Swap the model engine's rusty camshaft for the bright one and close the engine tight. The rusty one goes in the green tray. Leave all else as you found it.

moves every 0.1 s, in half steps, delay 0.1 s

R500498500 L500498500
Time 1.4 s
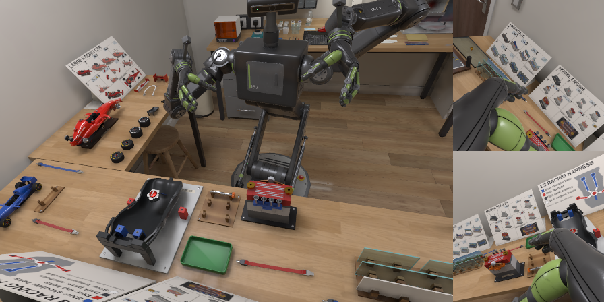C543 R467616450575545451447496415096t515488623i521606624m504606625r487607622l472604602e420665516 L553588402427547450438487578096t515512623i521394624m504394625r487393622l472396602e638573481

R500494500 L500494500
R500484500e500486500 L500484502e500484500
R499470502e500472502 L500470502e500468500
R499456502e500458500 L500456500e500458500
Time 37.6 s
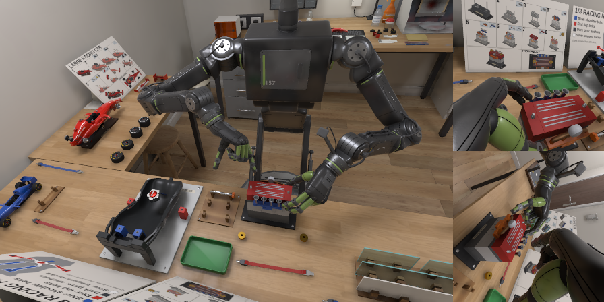C543 R490639385490584446597496476071t515488623i516605624m506543575r490540566l478539560e418621461 L530658371428567519526500596070t515496625i524411625m507411625r490460566l478461560e633653423

hold
Lt500496500i500506500m500505500
Lt500494500i500506500m500505500
Lt500494500i500506500m500505500
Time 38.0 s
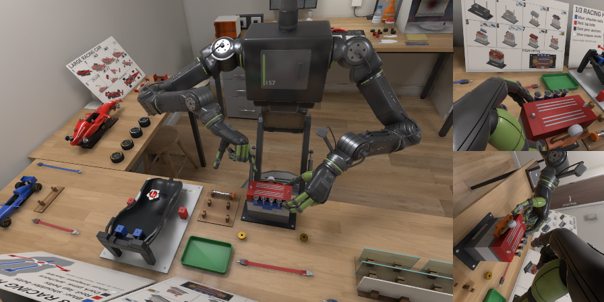C543 R490639385490584446597496476071t515488623i516605624m506543575r490540566l478539560e418621461 L530658371429567519526500596060t515492624i524417625m507416625r490460566l478461560e633653423

Lt500495500i500505500m500505500
Lt500501500i499500500m500505500
Lt500499500i499500500m499500500
Lt501485499i499507500m500505499r500500499l501500499
Lt502471495i499514498m500511497r500500497l501500497
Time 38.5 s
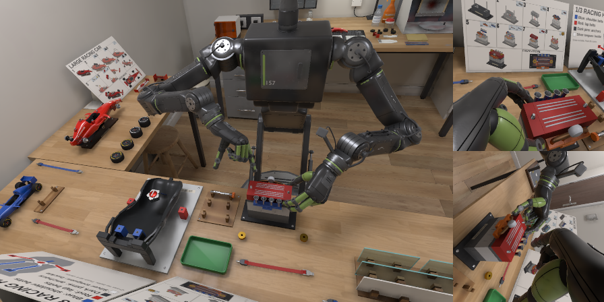C543 R490639385490584446597496476071t515488623i516605624m506543575r490540566l478539560e418621461 L530658371429567519526500596053t515488624i523420625m506420625r490460566l479461559e633653423

Lt503463491i499518497m500517495
Li499519496r500500497l501500497
Lt503464490i498520496m499519495r500500497l501500498
Li498520496l500500498
Lr500500497l500500498
L502500501
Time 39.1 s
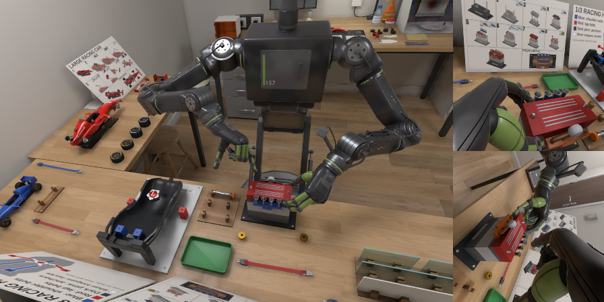C543 R490639385490584446597496476071t515488623i516605624m506543575r490540566l478539560e418621461 L530658371429567519526500596050t515486624i524421625m506421625r490460560l479461554e633653423

Lr500499497l500499498
hold
L500500502500500502500
L502498501501500506500t502464490r500499499l500499498
L502496501502500508500
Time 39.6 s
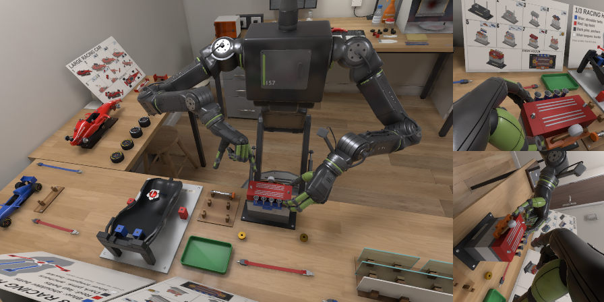C543 R490639385490584446597496476071t515488623i516605624m506543575r490540566l478539560e418621461 L530658371427566520526500596050t515486624i524421625m506421625r490459557l478459552e634653424

L502494501502500510500
L502492501502500510500r499499499
hold
hold
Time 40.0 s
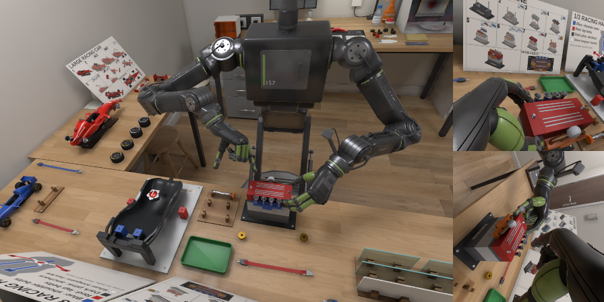C543 R490639385490584446597496476071t515488623i516605624m506543575r490540566l478539560e418621461 L530657371424562521526500596050t515486624i524421625m506421625r490458556l478459551e635653425

hold
L500494502501500504500
L500490500503500505500
L500486502
L500480502500500502500
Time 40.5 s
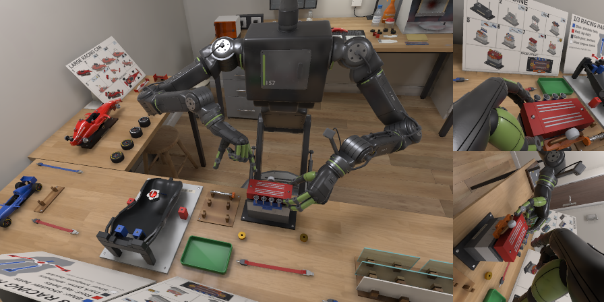C543 R491639385490584446597496476071t515488623i516605624m506543575r490540566l478539560e418621461 L530656371423560521526499596050t514486624i524421625m506421625r490458556l478459551e635653425

L500478502
L500476502
L500474502
L502472501
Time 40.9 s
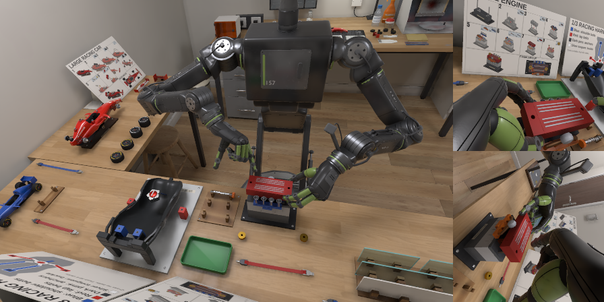C543 R491639385490584446597496476071t515488623i516605624m506543575r490540566l478539560e418621461 L530651371422559521526500596050t514486624i524421625m506421625r490458556l478459551e634652423

L504466501
L510462500
L535472492
L566488483
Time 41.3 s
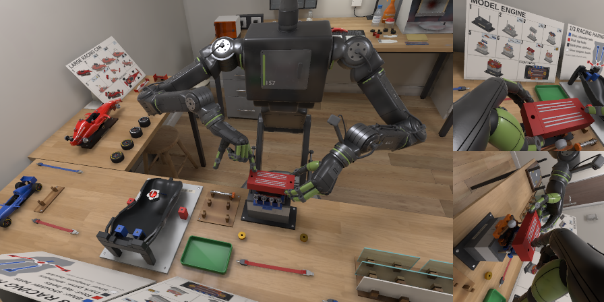C543 R490639385490584446597496476071t515488623i516605624m506543575r490540566l478539560e418621461 L534645370422559521526500596050t514486624i524421625m506421625r490458556l478459551e637649421

L585498478
R504498501 L593500476500500502500
R516500498 L595500476
R534502494 L593500476
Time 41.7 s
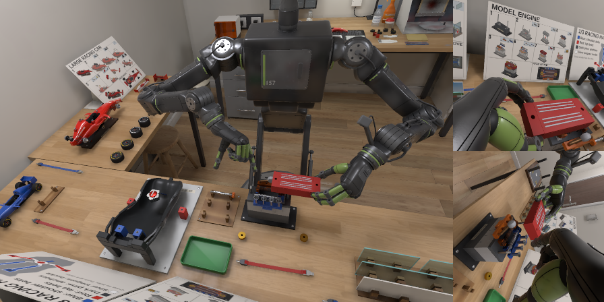C543 R492639384490584446597496476071t515488623i516605624m506543575r490540566l478539560e419622460 L553645365422559521526500597050t514486624i524421625m506421625r490458556l478459551e651640428

R562506486 L589500477
R588510480 L581500479
R596518480 L560500484
R586526482e558526439 L537500491
